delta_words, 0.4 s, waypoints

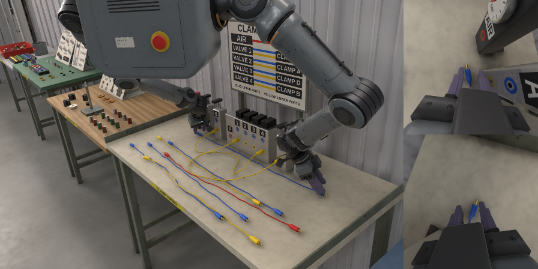R 340 740 1033, 50 86 -8, -33 10 -94, 38. L -84 740 1573, -9 82 57, 95 -11 30, 32. Base. Camera 774, -4 44 90, 100 9 0

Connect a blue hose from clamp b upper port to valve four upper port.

R left 1 down 15 away 1 tipaway 0 L down 14 cw 1 B500500500
